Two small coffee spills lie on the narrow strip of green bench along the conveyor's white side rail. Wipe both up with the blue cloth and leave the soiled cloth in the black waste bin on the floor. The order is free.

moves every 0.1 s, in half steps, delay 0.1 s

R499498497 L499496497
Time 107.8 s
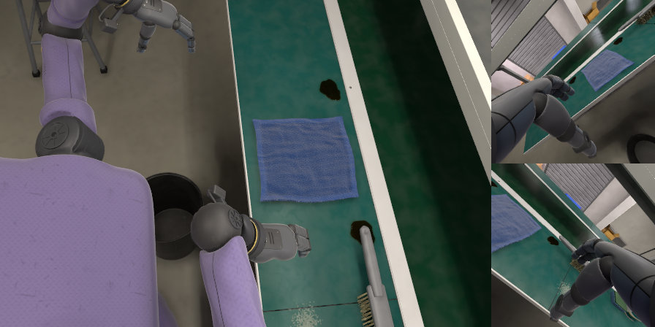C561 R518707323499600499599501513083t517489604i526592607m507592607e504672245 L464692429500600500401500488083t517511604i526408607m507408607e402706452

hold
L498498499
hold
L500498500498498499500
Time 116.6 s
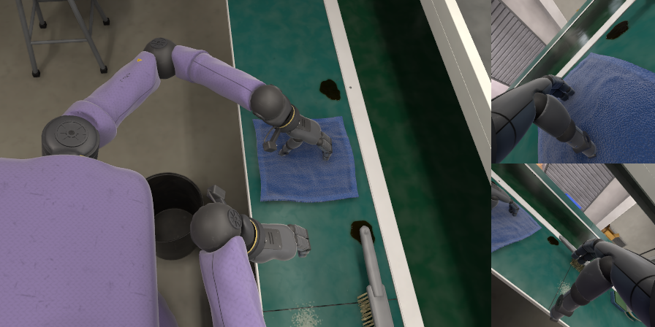C561 R518707323499600499599501513083t517489604i526592607m507592607e504672245 L542750398501600500400501504083t517511604i526408606m507408606e457719443

hold
hold
Lt500495501i500505500m500505500
hold
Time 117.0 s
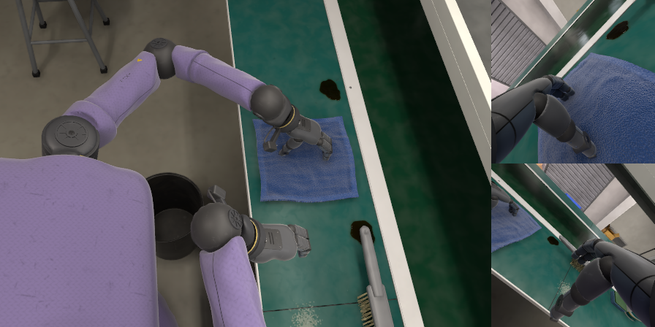C561 R518707323499600499599501513083t517489604i526592607m507592607e505672245 L542750398501600500400501504083t517512604i526409607m507409607e457719443

Li500505500m500505500
Lt500491501i500506500m500506500
Lt500490501i500506500m500506500
Li500506500m500506500
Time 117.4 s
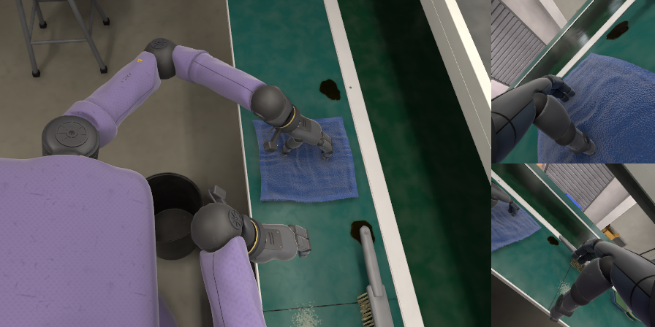C561 R518707323499600499599501513083t517489604i526592607m507592607e505672245 L543750398501600500400501504079t516507605i526412606m507412606e457719443

L496506498t500492501i500507501m500507501
Lt500493501i500507501m500507501
Lt500493501
L496504498i500506500m500506500
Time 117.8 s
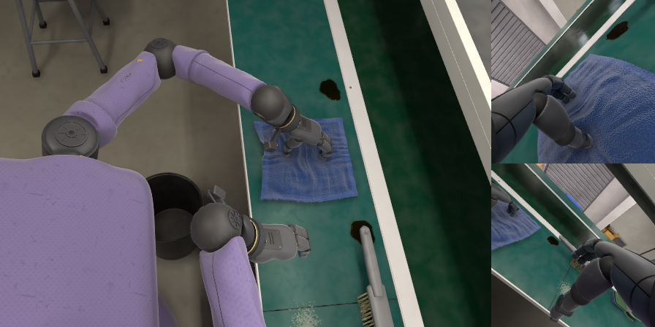C561 R518707323499600499599501513083t517489604i526592607m507592607e505672245 L543750397501600500400501504069t516502605i526418606m507418606e457719443

hold
Li500505500m500505500
Lt501495500i500505500m500505500
Lt501500500i500506500m500506500
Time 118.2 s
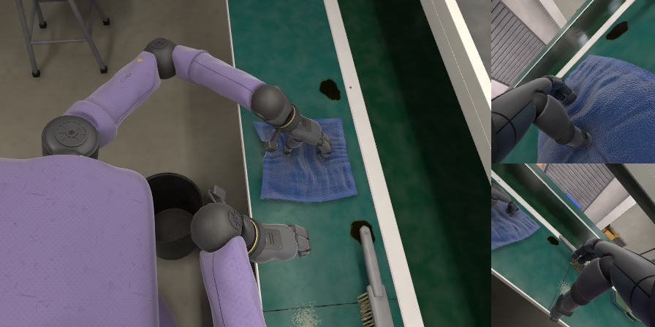C561 R518707323499600499599501513083t517489604i526592607m507592607e505672245 L542750397501600500400501504063t516500606i526421606m507421606e457719443

hold
Li500505500m500505500
Li500505500m500505500
Li500505500m500505500
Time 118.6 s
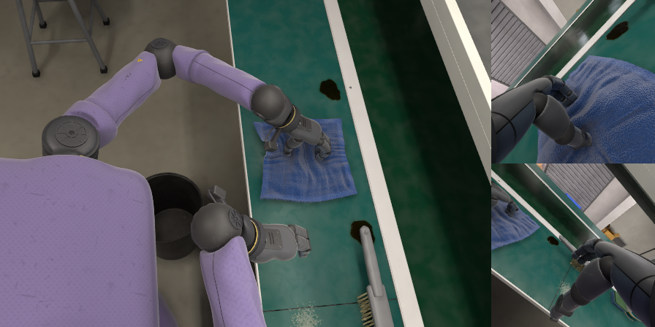C561 R518707323499600499599501513083t517489604i526592607m507592607e505672245 L543750397501600500400501504059t516500605i526425606m507425606e457719443

Li500505500m500505500
Li500505500m500505500
Li500505500m500505500
Li500505500m500505500
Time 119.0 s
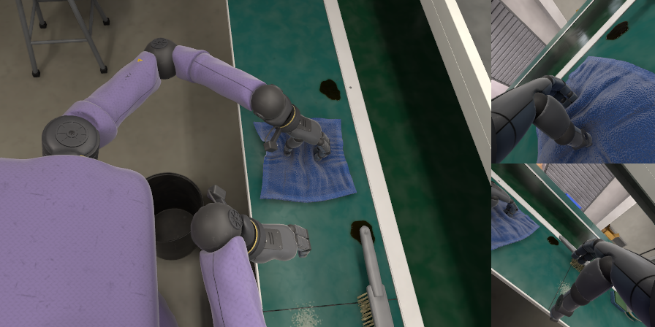C561 R518707323499600499599501513083t517489604i526592607m507592607e504672245 L543750397501600500400501504055t516500605i526429606m507429606e457719443

Lt501488501i500507499m500503500
Lt502473499i500515497m500508499
Lt503460493i500523492m500512497
Lt503463491i500523492m500512497
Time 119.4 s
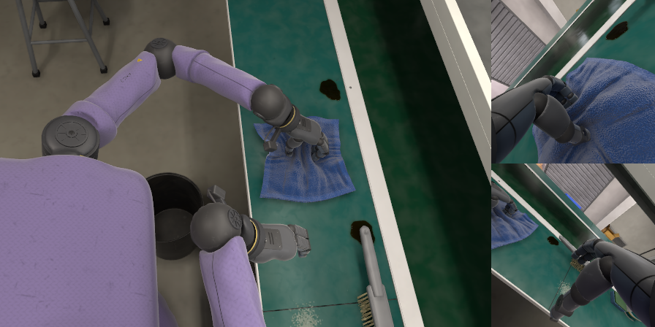C561 R518707323499600499599501513083t517489604i526592607m507592607e504672245 L542750397501600500400501504037t517490606i526437605m507437605e457719443

Lt503468488i500523491m500513497
L499500497500502500500i500519493m500510499
L498500499t502482492i500519493m500509499
Lt502481491i500519492m500510498
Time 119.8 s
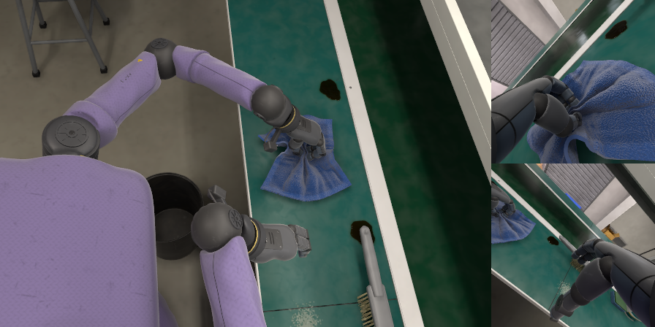C561 R518707323499600499599501513083t517489604i526592607m507592607e505672245 L542751397500600500400500505004t518468602i526449603m507449603e457719443

L496502498t502479490i500520491m500510497
Lt503477489i500521490m500511497
Lt503476489i500521490m500512497
Lt503475488i500522489m500513496
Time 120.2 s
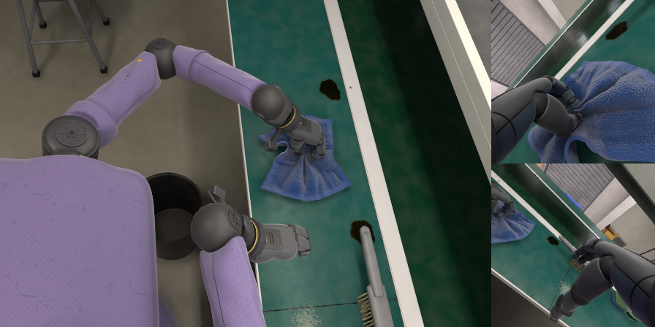C561 R518707323499600499599501513083t517489604i526592607m507592607e504672245 L543750397501600500400501505003t518469603i526451605m507451605e457719443

Lt503474487i500522488
Lt503473487i500523488m500513495
L501504494497500503500t503472486i500523487m500513494
L512504483492504503500m500513494
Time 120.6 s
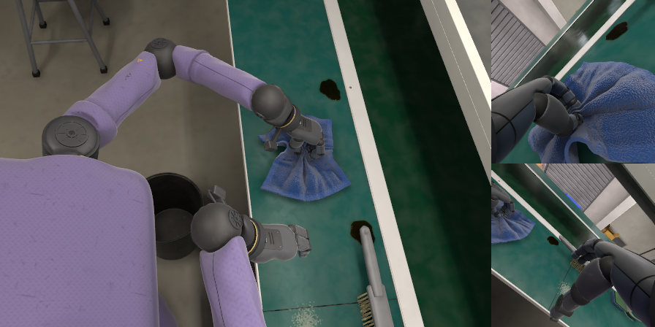C561 R518707323499600499599501513083t517489604i526592607m507592607e504672245 L543750397501600500400501505003t518470604i526452606m507452606e457719443

L525504467484508502500t503470485m500513494
L542506453473510501500i500522486m500513494
L554508443466514503500i500523486
L558508438463516504500m500513494
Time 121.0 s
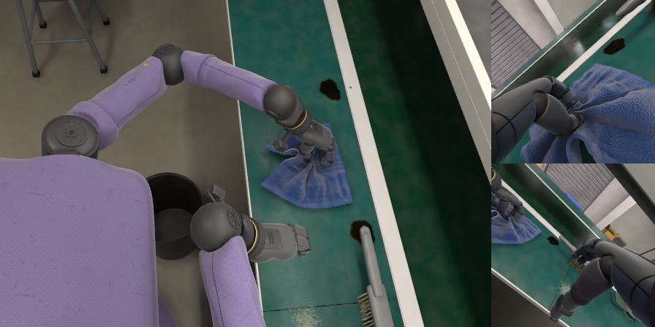C561 R518707323499600499599501513083t517489604i526592607m507592607e504672245 L550750390500599485401501510002t518471604i526454606m507454606e462721440

L559508434463514504500
L560508433463514504500t503469485m500513494
L558506434464516502500
L555504435464514502500
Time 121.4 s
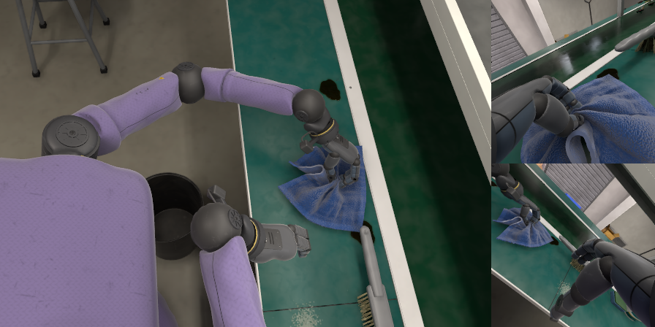C561 R518707323499600499599501513083t517489604i526592607m507592607e505672245 L563749377495591460402503520002t518472604i526454606m507454606e472725430

L545502437471512502500
L528500440482508501500t503468484
L514498443
L508496442i500523485m500513493
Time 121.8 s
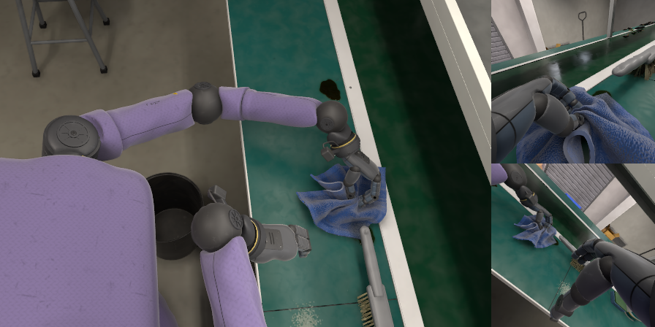C561 R518707323499600499599501513083t517489604i526592607m507592607e505672245 L571749365491583445404506526002t519472604i526454606m507454606e482728418

L506496441498500499500
L504494441
L504494445
L503496449
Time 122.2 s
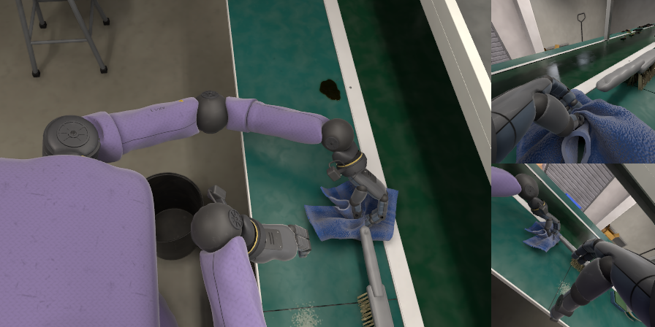C561 R518707323499600499599501513083t517489604i526592607m507592607e504672245 L573748353491583445404507526002t519472604i526454606m507454606e485728412

L501496463
L500496485
L495498515
L488500543
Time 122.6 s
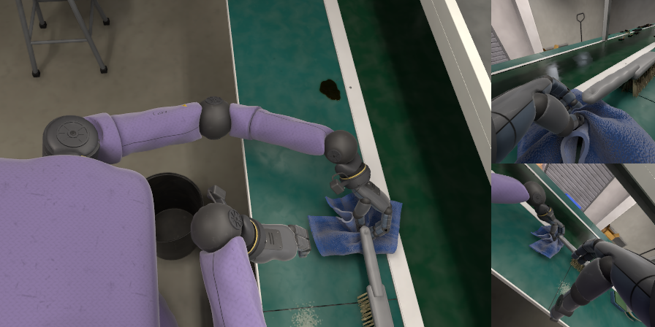C561 R518707323499600499599501513083t517489604i526592607m507592607e504672245 L573748347491583445404506526002t519472604i526454606m507454606e488728408

L478502554m500514493
L469502541
L466502518t503468484
L468502488
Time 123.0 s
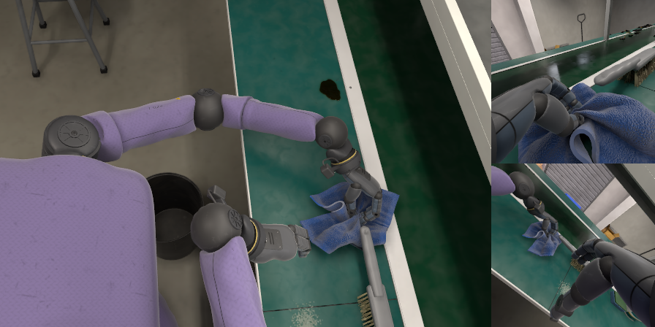C561 R518707323499600499599501513083t517489604i526592607m507592607e504672245 L569749356491583445404507526002t519472604i526454606m507454606e483730415

L477502468t503467484
L490502458
L496500463
L497500481
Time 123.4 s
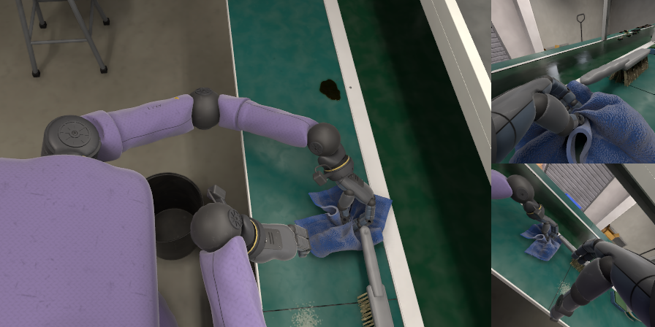C561 R518707323499600499599501513083t517489604i526592607m507592607e504672245 L566749351491583445404507526002t519472605i526454607m507454607e482731417

L497500503i500524485
L497500521
L502502531
L510502533t503467483m500515492
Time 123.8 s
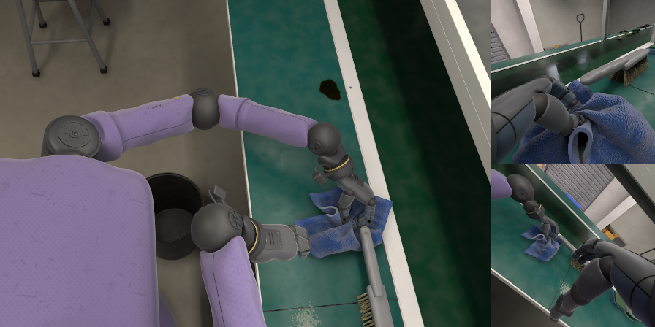C561 R518707323499600499599501513083t517489604i526592607m507592607e504672245 L566749353491583445404507526002t519472605i526454607m507454607e482731417

L517504516
L519504482i500524484
L517504457
L510502448
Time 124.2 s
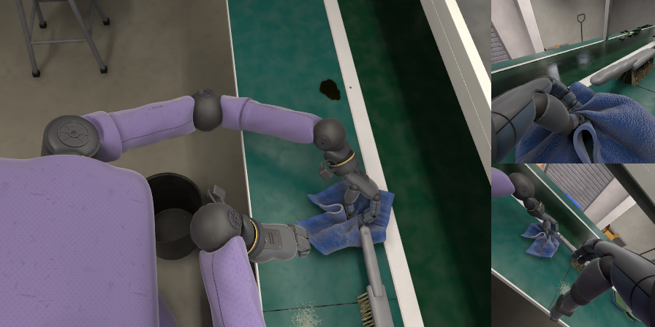C561 R518707323499600499599501513083t517489604i526592607m507592607e504672245 L569749354491583444404507526002t519472605i526454607m507454607e483731415

L502500466
L497498497
L494500524
L491502540
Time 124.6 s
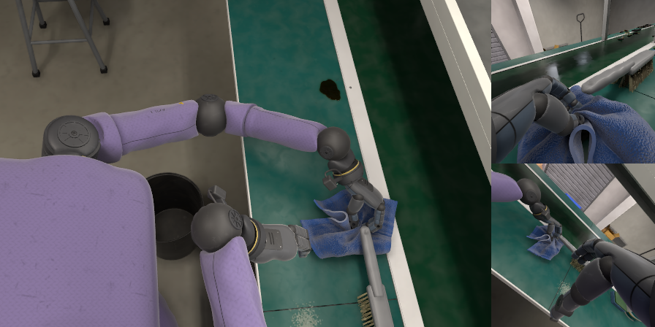C561 R518707323499600499599501513083t517489604i526592607m507592607e504672245 L570749350491583445404507526002t519472605i526454607m507454607e485730412

L491502546
L489504550
L488506556
L486506571
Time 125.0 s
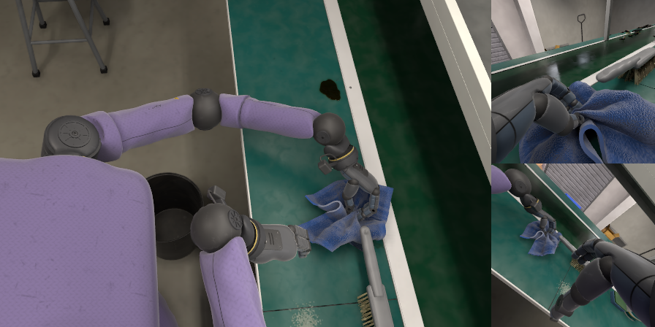C561 R518707323499600499599501513083t517489604i526592607m507592607e504672245 L569749360491583444404507526002t519472605i526454607m507454607e482731417

L484508580
L481508588501500503500
L480510590
L481512592
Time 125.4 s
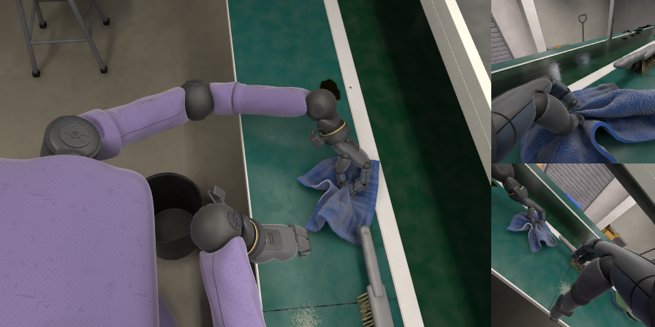C561 R518707323499600499599501513083t517489604i526592607m507592607e504672245 L566749376491583444404507526002t519472605i526454607m507454607e477732423

L481512592
L482512590
L482514580
L484514561
